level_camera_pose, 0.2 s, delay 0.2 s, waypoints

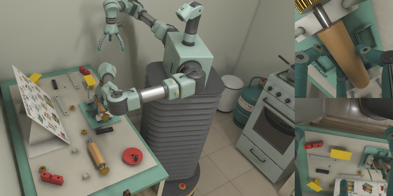R -154 748 1401, 0 100 0, 17 0 -99, 142, tips 0 -82 147, 71 41 147, -71 41 147. L -176 966 1079, -16 99 -7, -83 -17 -54, 45, tips 0 31 147, 26 -17 147, -21 -20 148. Base. Camera 1847, 6 63 77, 100 -9 0
R462687600500600500517500401142t500500500i500500500m500500500 L456741520484599493417483446045t500500500i500500500m500500500 B500500500

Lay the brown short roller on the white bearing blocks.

R461687599500600500517500401142 L456740520484599493417483446050t500503500i502499500m497499500
